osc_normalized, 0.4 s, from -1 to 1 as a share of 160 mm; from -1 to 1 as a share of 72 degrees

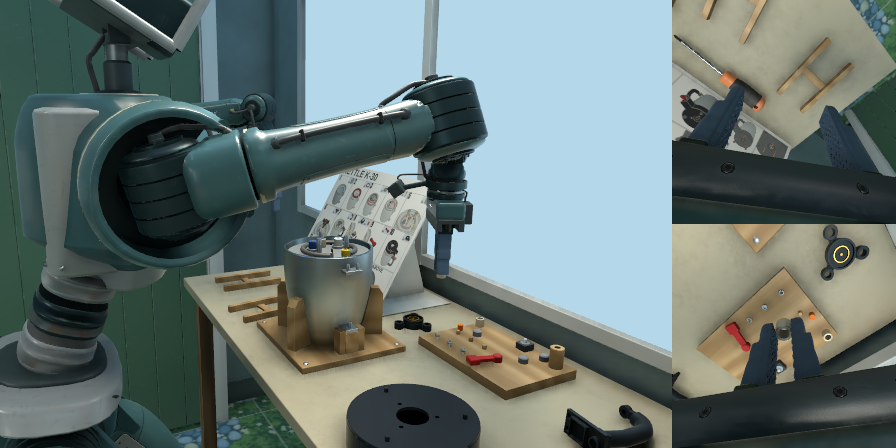R 532 -80 931, 0 0 -100, 46 89 0, 15. L 346 333 986, 0 0 -100, -50 87 0, 72. Base. Camera -63 -829 1207, 45 87 -21, 89 -46 1

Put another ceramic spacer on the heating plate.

[-0.435, 0.314, 0.319, -0.001, -0.001, -0.104, 0.82, 0.000, 0.000, 0.000, 0.000, 0.000, 0.000, -0.31, 0.000, 0.000, 0.000]
